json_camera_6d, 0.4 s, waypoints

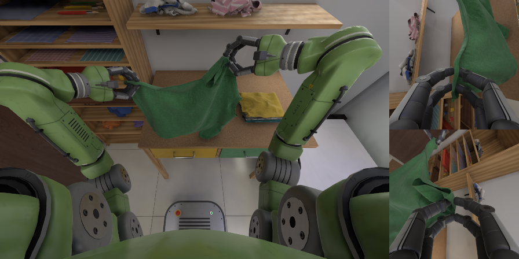R 107 -222 428, -72 -32 62, 0 -89 -46, 0, tips 19 -9 145, 18 6 143, -18 5 143, -18 -5 143. L -212 -162 481, 47 -33 82, 1 93 37, 0, tips 19 9 146, 18 -6 145, -18 -8 146, -18 7 145. Base. Head 0 57. Camera 1502, 0 -54 -84
{"right": {"position": [0.107, -0.222, 0.428], "rotation": [-0.695, 0.336, -0.636, -0.005, -0.886, -0.463], "gripper": 0.000, "thumb": [0.019, -0.009, 0.145], "index": [0.018, 0.006, 0.143], "middle": [-0.018, 0.005, 0.143], "ring": [-0.018, -0.005, 0.143]}, "left": {"position": [-0.212, -0.162, 0.481], "rotation": [0.881, 0.167, -0.443, 0.009, 0.929, 0.369], "gripper": 0.000, "thumb": [0.019, 0.009, 0.146], "index": [0.018, -0.006, 0.145], "middle": [-0.018, -0.008, 0.146], "ring": [-0.018, 0.007, 0.145]}, "base": [0.000, 0.000, 0.000], "head": [-0.001, 1.000]}

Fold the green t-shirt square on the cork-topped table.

{"right": {"position": [0.101, -0.230, 0.465], "rotation": [-0.696, 0.336, -0.635, -0.004, -0.886, -0.464], "gripper": 0.000, "thumb": [0.018, 0.012, 0.133], "index": [0.018, -0.021, 0.126], "middle": [-0.018, -0.020, 0.127], "ring": [-0.018, 0.021, 0.126]}, "left": {"position": [-0.219, -0.171, 0.519], "rotation": [0.881, 0.167, -0.442, 0.009, 0.930, 0.369], "gripper": 0.001, "thumb": [0.019, -0.014, 0.133], "index": [0.018, 0.027, 0.123], "middle": [-0.018, 0.027, 0.124], "ring": [-0.018, -0.025, 0.124]}, "base": [0.000, 0.000, 0.000], "head": [-0.001, 0.999]}
